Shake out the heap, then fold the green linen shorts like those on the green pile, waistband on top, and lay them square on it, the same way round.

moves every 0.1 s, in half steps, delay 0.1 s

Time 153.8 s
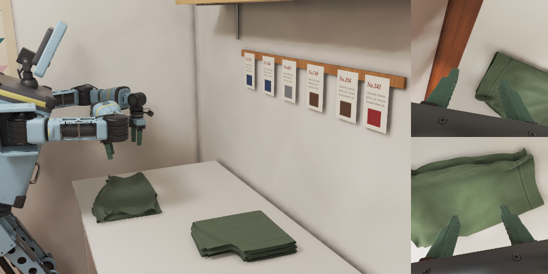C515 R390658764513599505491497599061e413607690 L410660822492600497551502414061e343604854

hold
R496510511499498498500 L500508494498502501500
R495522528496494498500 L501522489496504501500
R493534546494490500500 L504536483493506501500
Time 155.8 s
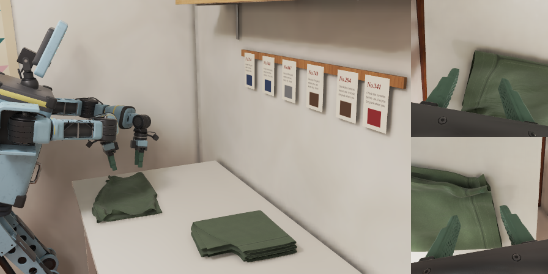C515 R384684798517598493466512593061e394617727 L412685809488598482536488408061e348619847

R506534500 L501530492500502500500
R506538500 L501534492
R504534502 L501530492
R504524502 L502520493
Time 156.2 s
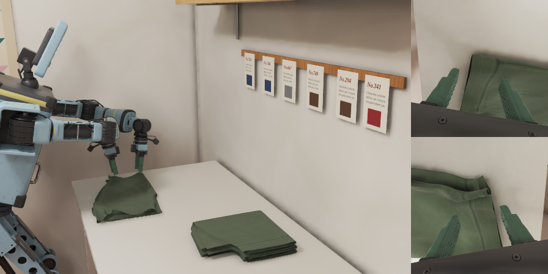C515 R385691798517598493466512593061e393621728 L412691808488598483535488407061e348622845

R501514502 L500512497
hold
R500500500
hold
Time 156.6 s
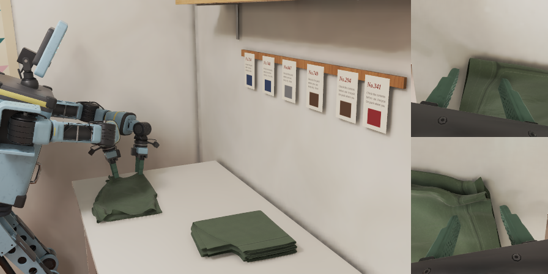C515 R386694798517598493466512593061e392622728 L413694807488598483535488407061e349623844

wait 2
R500502500 L500502500
R500506500 L500506500
R500508500 L500510500
R500510500 L502510499
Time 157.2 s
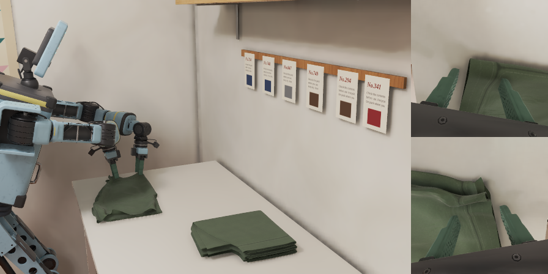C515 R386695798517598493466512593061e392623728 L412695807488598483536488407061e349624844

R500510500 L502510499
R500510500 L500510500
R500510500 L498510501
R500510500 L500510500
